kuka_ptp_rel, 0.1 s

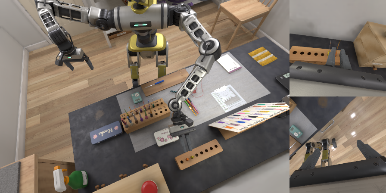R joints -7 112 19 123 -66 87 -143, 323 -336 254, 0 0 -100, 0 -100 0, 110. L joints 93 25 -119 68 31 -51 100, 716 233 141, 84 27 -48, 31 -95 0, 14. Torso joints 350. Base. Camera 822 113 835, -47 -12 -87, -6 99 -10

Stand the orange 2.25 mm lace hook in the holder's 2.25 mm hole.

R: PTP_REL {A1 -0.09, A2 0.06, A3 0.03, A4 -0.05, A5 0.02, A6 -0.05, A7 -0.02}
L: PTP_REL {A1 -0.59, A2 -0.52, A3 0.09, A4 -1.77, A5 0.12, A6 1.24, A7 -0.57}
